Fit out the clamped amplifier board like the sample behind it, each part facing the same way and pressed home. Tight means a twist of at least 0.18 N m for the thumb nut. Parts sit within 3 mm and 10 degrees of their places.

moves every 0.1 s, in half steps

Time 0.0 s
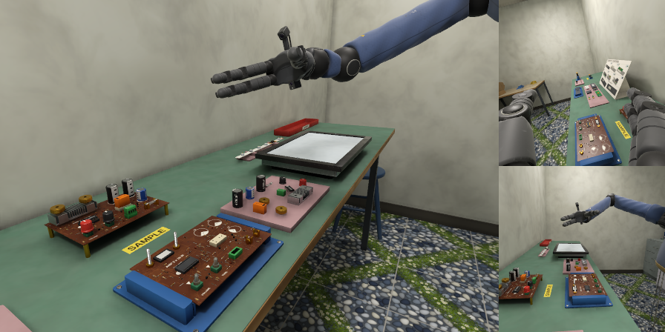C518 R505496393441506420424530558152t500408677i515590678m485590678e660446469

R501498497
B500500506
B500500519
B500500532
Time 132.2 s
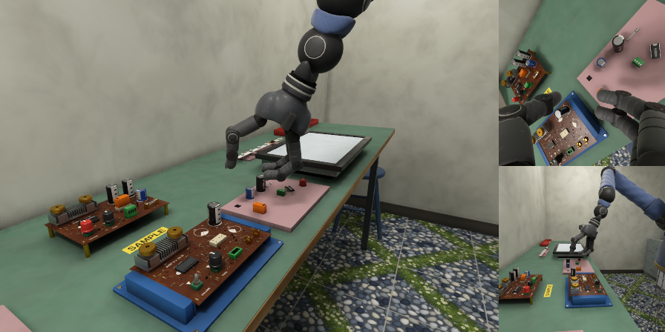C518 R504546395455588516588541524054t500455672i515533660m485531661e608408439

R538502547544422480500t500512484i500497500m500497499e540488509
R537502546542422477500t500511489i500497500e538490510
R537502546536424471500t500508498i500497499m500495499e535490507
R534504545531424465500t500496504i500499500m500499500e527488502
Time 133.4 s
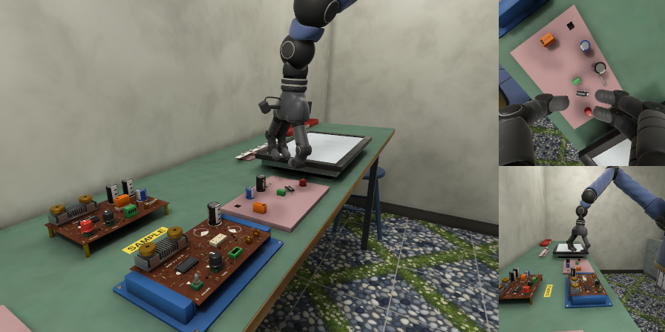C518 R526552423496600502460497592038t500469659i515529660m485529660e619402438

R514514515496466486500e490534527
R506508506
hold
R500498496500500500500
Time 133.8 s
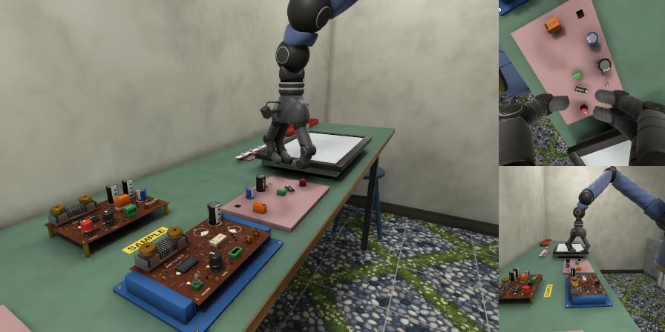C518 R527554425500600500451500587038t500469659i515529660m485529660e618406441

hold
R501498497
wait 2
R500496496
hold
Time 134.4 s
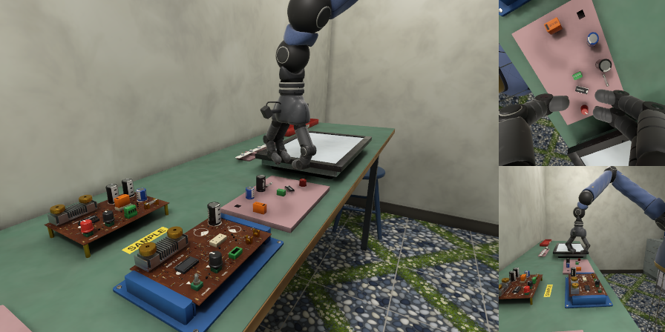C518 R527554424500600500451500587038t500469659i515529660m485529660e618406441

hold
hold
R500516496502498499500e492528521
R500534496e487552536
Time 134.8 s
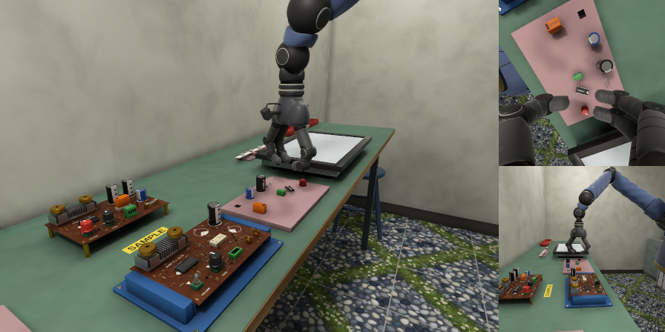C518 R527556424500600500450500587038t500469659i515529660m485529660e618407442

R499550498e481556535
R499554498
R500550496
R500542496
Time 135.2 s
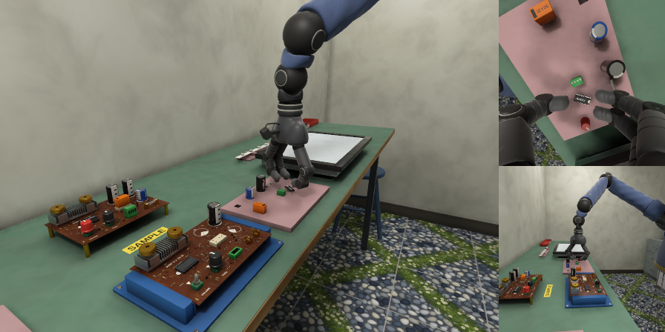C518 R527567424500600500450500587038t500469659i515529660m485529660e614417448

R501532497
R501522497
hold
R501500497
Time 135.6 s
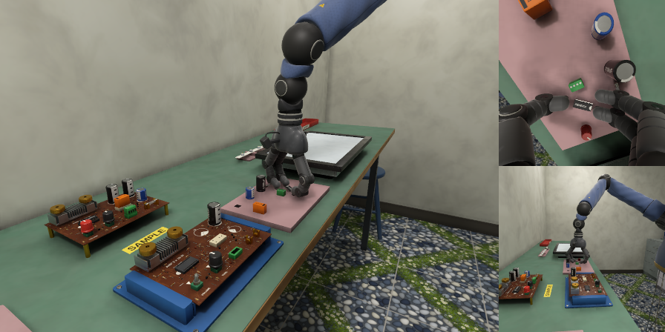C518 R527571424500600500450500587038t500469659i515529660m485529660e611420449

hold
Rt500505500i500495500m500495500
hold
Ri500495500m500495500
Rt500503500i500495500m500495500
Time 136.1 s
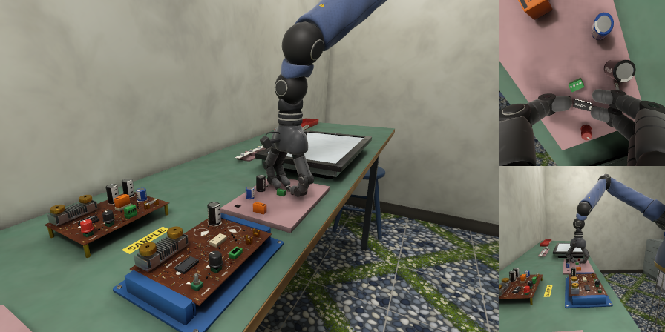C518 R527571424500600500450500587029t500473659i515525660m485525660e612420449

Ri500495500m500495500
Rt500503500i500495500m500495500
Rt500500499i500495500m500498500
Rt500498500i500495500m500500499
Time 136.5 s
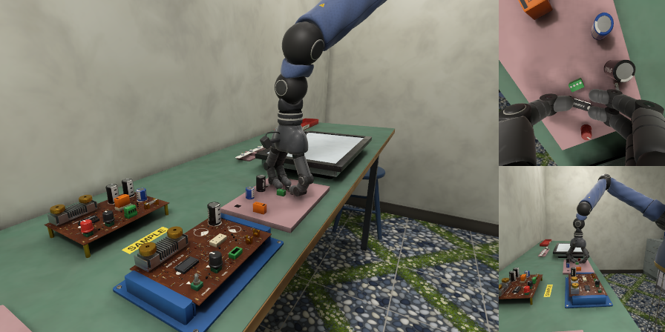C518 R527571424500600500450500587023t500475659i515519660m485521661e612420449

Ri500495500
Rt500499500i500495500
Ri500495500
Ri500495500
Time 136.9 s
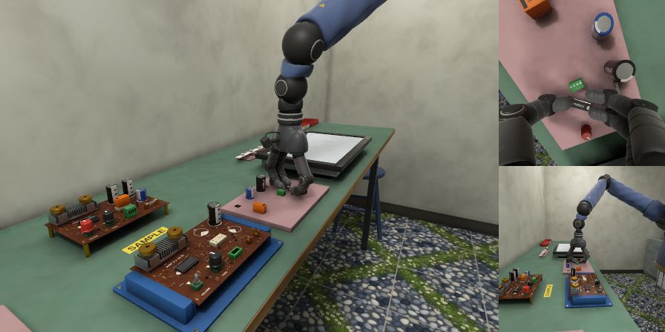C518 R527571424500600500450500587022t500473659i515514660m485521660e612420449

Ri500495500
Ri500495500
Rt500505499i500499499m500499500
Rt500506500i500497500m500497501
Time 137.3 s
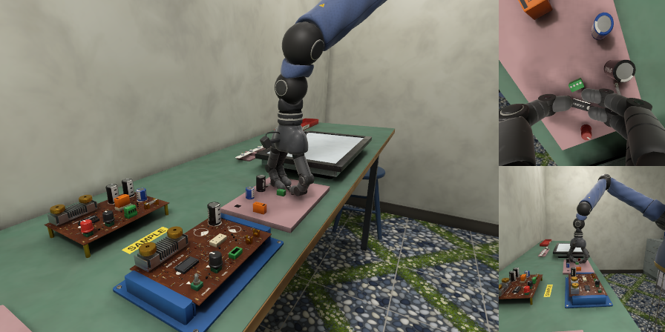C518 R527571424500600500450500587018t500474659i515508660m485521660e612420449

Rt500507500m500496501
Rt500502499i500498499m500499499
Rt500503498m500497498
Ri500499499
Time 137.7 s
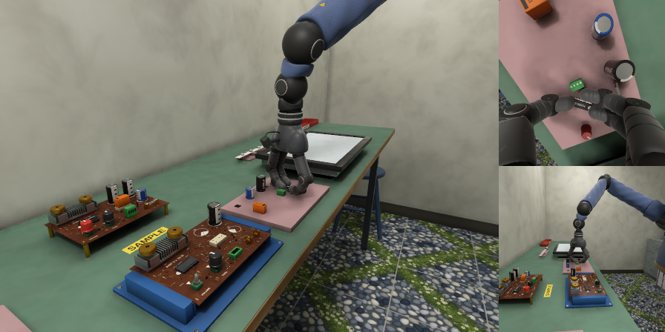C518 R527571424500600500450500587015t500477659i515506659m485522660e612420449

R501496497t500504498i500498499m500495498
R501488497t500504499
R501478497
R499472498
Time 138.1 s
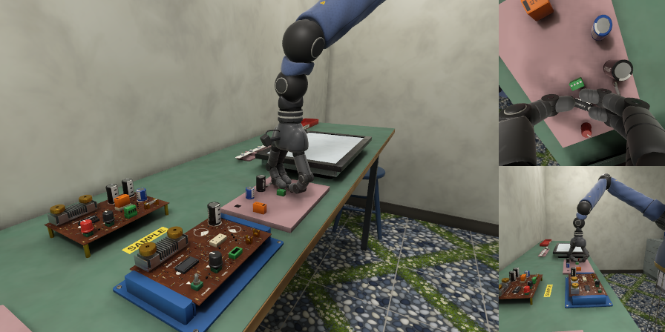C518 R527570424500600500450500587013t500478659i515505659m485522660e612419449

R499468498
R499466498
R501472497
hold
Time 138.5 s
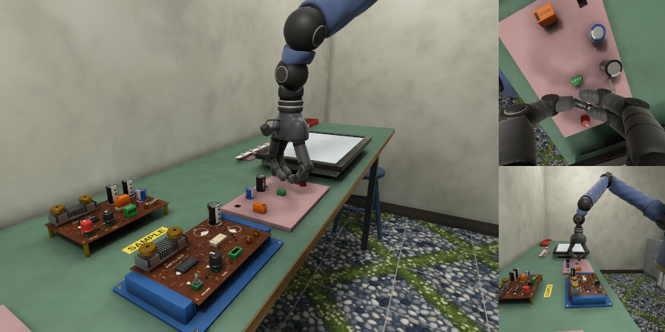C518 R527564424500600500450500587013t500478659i515505659m485522660e615416448

hold
hold
hold
R497472490500508500500
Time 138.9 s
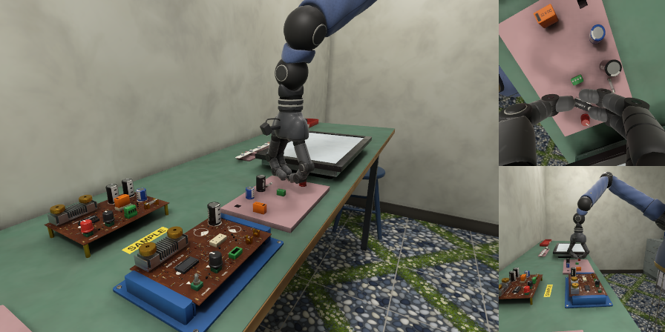C518 R527563424500600500450500587013t500478659i515505659m485522660e615416448

R491450482500520500500
R479452461500548500500e496516509
R468472442500574500500e474536515
R461488435500586500500e457534507
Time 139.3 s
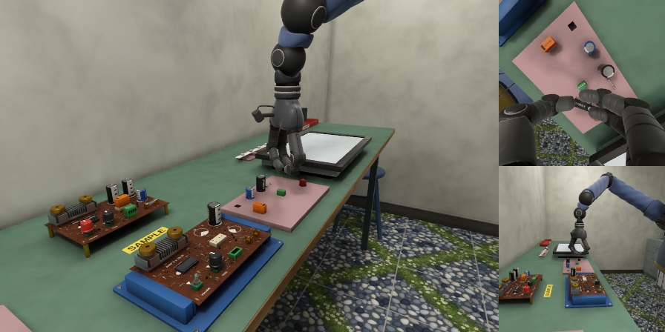C518 R523555417500600500479500598013t500478659i515505659m485522660e614417448

R460492433501588502500e452522494
R463492431501588502500e453520491
R464492433501586502500
R464492433499586503500
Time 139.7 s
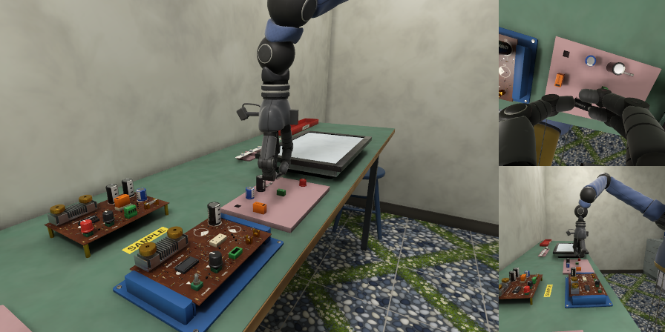C518 R515554404500600500541499591013t500478659i515505659m485522660e604420446

R463494431499588503500
R464494433498590501500e447526485
R463494434498586501500e446522481
R464494436499582503500e450518479
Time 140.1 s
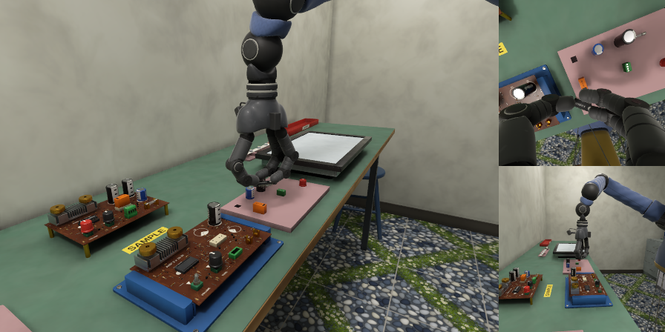C518 R507553391500600500587500549013t500478659i515505659m485522660e593425442

R464494436501584502500e450508472
R464496433501588502500e446512469
R463496431499590503500e447522474
R462498432499590503500
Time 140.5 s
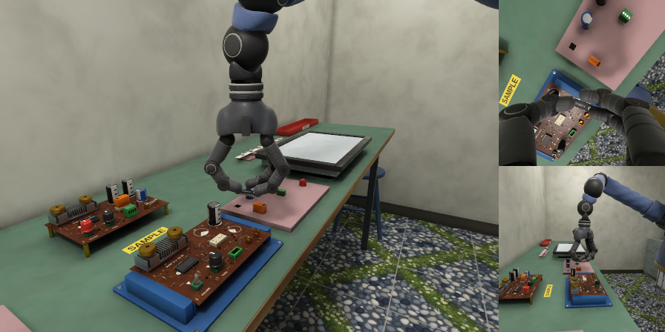C518 R500552377500600500599500489013t500478659i515505659m485522660e582427436

R462496432499590503500
R462498429498592501500
R461498428498594501500e442532465
R460500426501594502500
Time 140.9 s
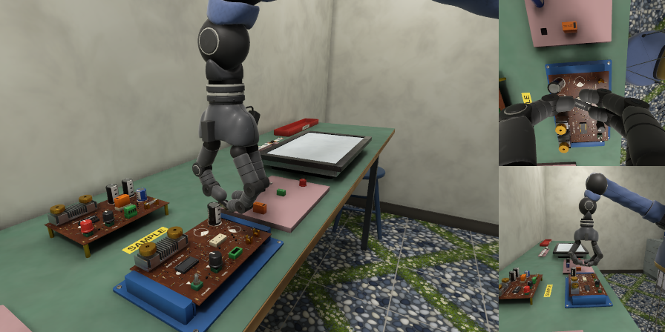C518 R491552363500600499571499430013t500478659i515505659m485522660e570434430

R458498427501594502500
R459500429499596503500
R461504430499594503500e446534457
R466518436499584503500e455504445
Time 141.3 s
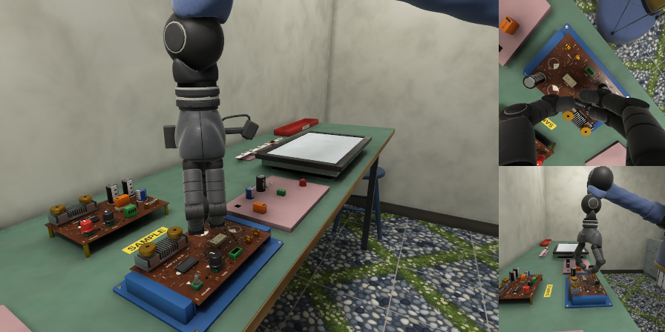C518 R483553349500600500511500401013t500478659i515505659m485522660e559440421

R473534447501568502500e463490443
R485542467501542502500e472506465
R493546485500518500500e481526492
R499532498
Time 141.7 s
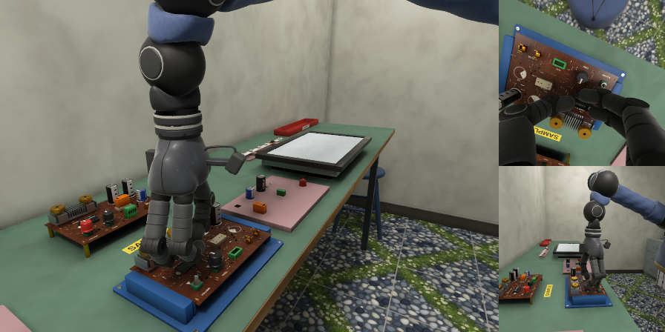C518 R479561341500600501477501403013t500478659i515505659m485522660e552441412

R501512502498500501500
R502498499
hold
hold
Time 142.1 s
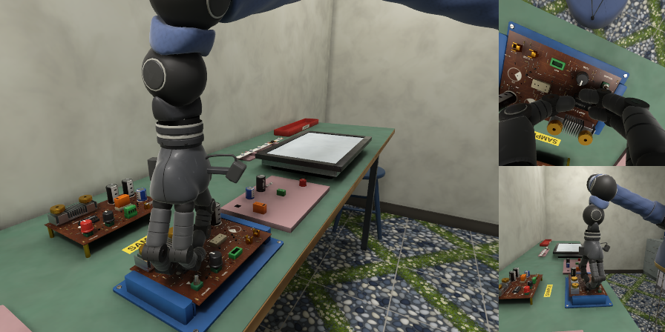C518 R479563341500600500477500403013t500478659i515505659m485522660e552442413

R500502500
R500508500
R500510500
R499508498498500497500
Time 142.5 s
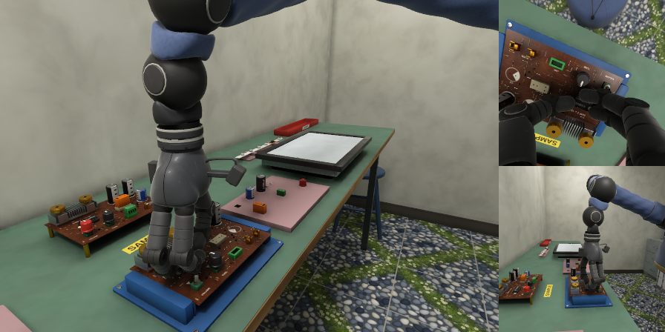C518 R479564342500600500477500403013t500478659i515505659m485522660e552443414

R499504498496500493500
R501504497494500490500
R501502497492500486500
R499500498490500483500e491498485
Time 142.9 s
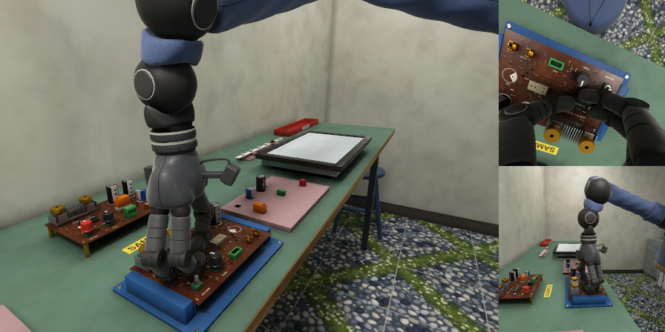C518 R479565342507600495477497403013t500478659i515505659m485522660e551446414

R500500500491500482500e488490477
R499498498491500482500t500502499m500496498e488492477
R499500498493500488500t500501499m500498499
R502500499t500500499i500501500m500501500
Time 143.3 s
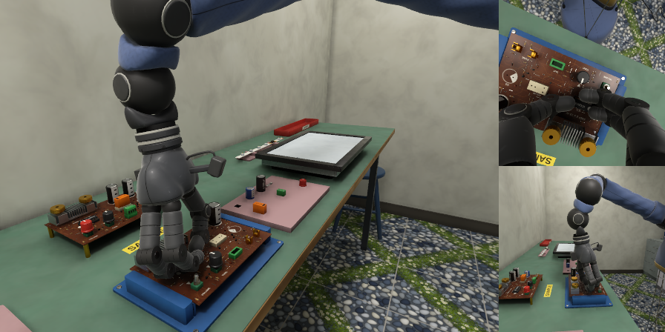C518 R479565342518598489477493403013t500477659i515505659m485521660e549444410

Rt500498500i500502500m500502501
Rt500497500i500504500m500504500
Rt500496500i500505500m500504500
Rt500490500i500517501m500510500
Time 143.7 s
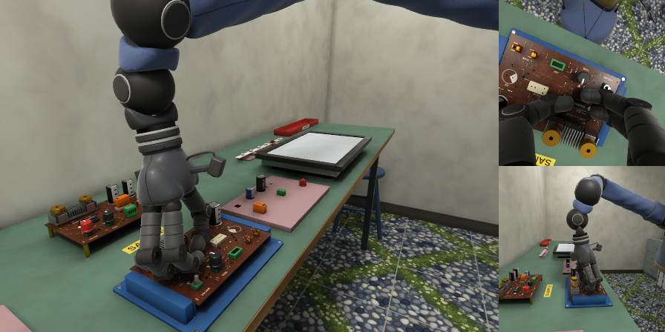C518 R479565342518598489477493403019t500475658i515508658m485525660e549444410

Rt500490500i500519501m500506500
Rt500497500i500516501m500501500
Rt500502500m500497500
hold
